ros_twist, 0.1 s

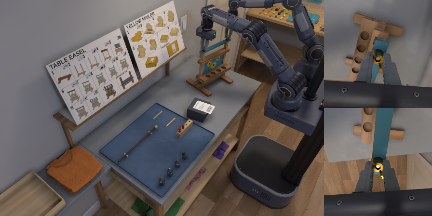R 557 -52 326, 0 -1 -100, 100 -3 0, 15. L 608 162 325, 0 0 -100, 100 -1 0, 15. Base. Camera -62 1449 1159, 45 -58 -69, -79 -61 0

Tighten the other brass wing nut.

right_twist: {linear: {x: 0.004, y: -0.008, z: -0.001}, angular: {x: -0.01, y: 0.00, z: -2.04}}
right_gripper: {position: 0.008}
left_twist: {linear: {x: 0.000, y: 0.000, z: 0.000}, angular: {x: 0.00, y: 0.00, z: -2.01}}
left_gripper: {position: 0.008}
cmd_vel: {linear: {x: 0.000, y: 0.000}, angular: {z: 0.00}}
